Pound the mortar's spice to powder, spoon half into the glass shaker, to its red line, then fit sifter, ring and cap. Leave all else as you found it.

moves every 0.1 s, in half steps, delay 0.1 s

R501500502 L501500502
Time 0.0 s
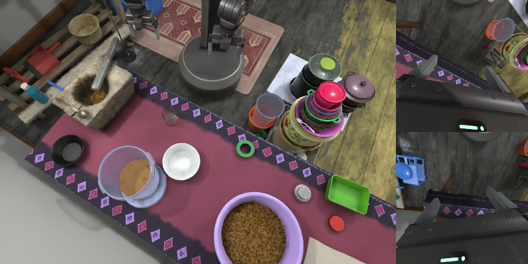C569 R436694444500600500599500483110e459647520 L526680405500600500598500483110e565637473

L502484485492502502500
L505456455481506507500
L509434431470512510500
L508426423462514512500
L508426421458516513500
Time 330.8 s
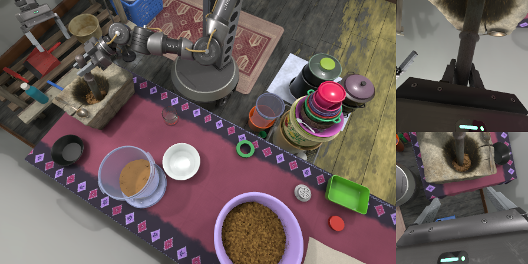C569 R355666406527585455449473418110e404627478 L384660372419535454550499413029e507653388

L506480515
L484630517
L471718508e505546536
L486598477e497512511
L508388446e488454470
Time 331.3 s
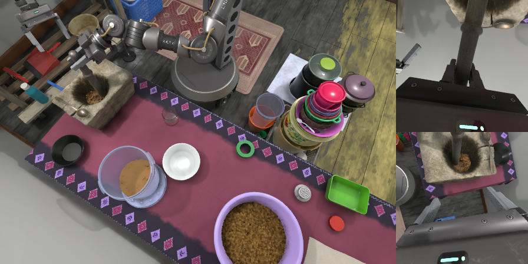C569 R355666406527585455449473418110e404627478 L381662373418534453550500413029e504654389

L523312423e488434456
L525352423e491444465
L519506470e507500496
L496660530e511556534
L483676569e497564551
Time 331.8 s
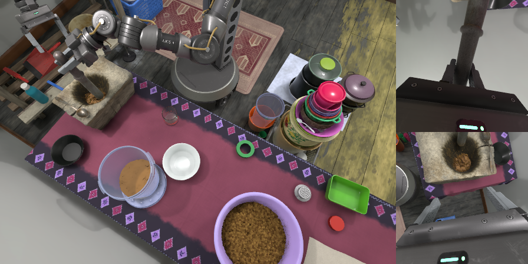C569 R355666406527585455449473418110e404627478 L384644359419535453550500413029e504646383

L492498554e480506518
L511326518497498497504e462448483
L516324500498500501504e466450480
L515444510e489488497
L502620524e517536516
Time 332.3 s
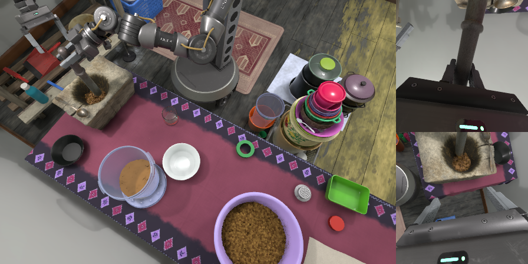C569 R355667405527585455449473418110e404627478 L382641367418535454550500413029e502647386

L490718532e517560539
L471598508e480518526
L452372469e428434494
L440310446e409404485
L447370450
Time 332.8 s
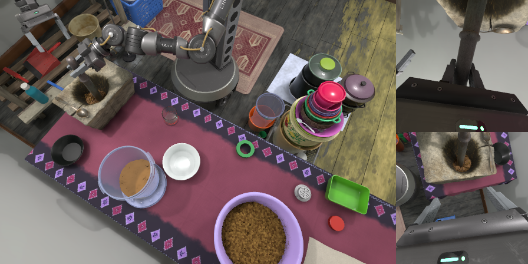C569 R355667406527585455449473418110e404627478 L377657368418535454549500413029e500650389

L494568500
L540700541e544586534
L554610548e547560512
L536386519e503476481
L514312496e472442472
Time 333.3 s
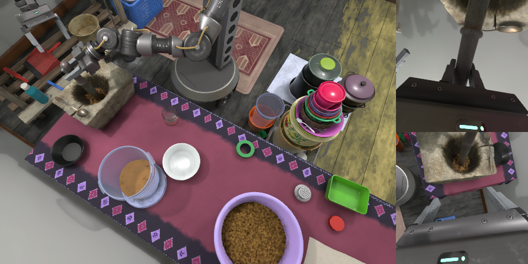C569 R355666406527585455449473418110e404627478 L376663368418534454549501413029e500652391

L505380495498500501500
L519578516
L528712528
L528618528e531544516
L511378518e476466488
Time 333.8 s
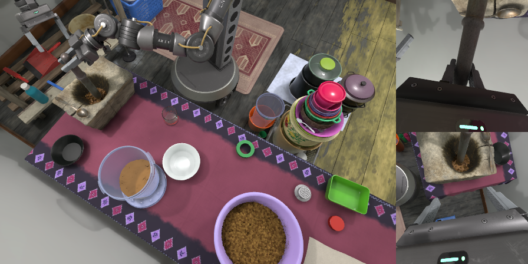C569 R355666406527585455449473418110e404627478 L379660369418535454549500413030e502652389

L500308508e456442481
L500360506
hold
R508496506
hold
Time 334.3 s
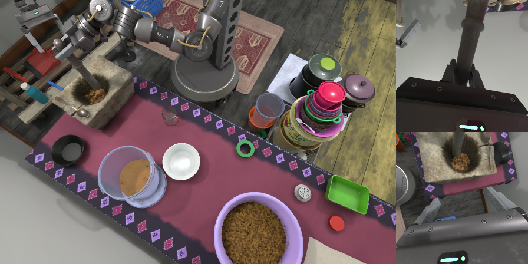C569 R355667406527585455449473418110e404627478 L380640371419535454549500413029e499647388

hold
L495530505500500500490
L491564506
L493580504
L496560501
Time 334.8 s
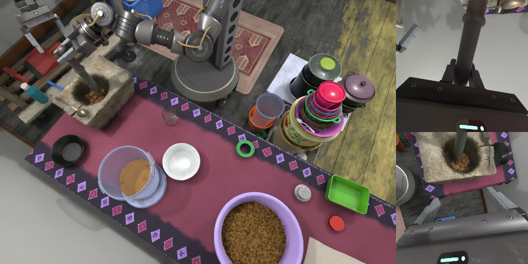C569 R355667406527585455449473418110e404627478 L379647371419535454549500413029e499649388

L501542502
L504530507500500500500e495504505
L506522507
L506526507
L505538505
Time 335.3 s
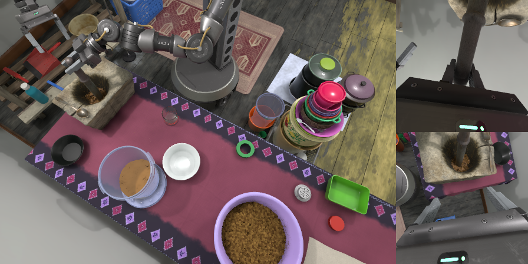C569 R355667405527585455449473418110e404627478 L378658370418533453549500413029e501651389

L503548503
L503562503
L501566502
L500540500
L500510500
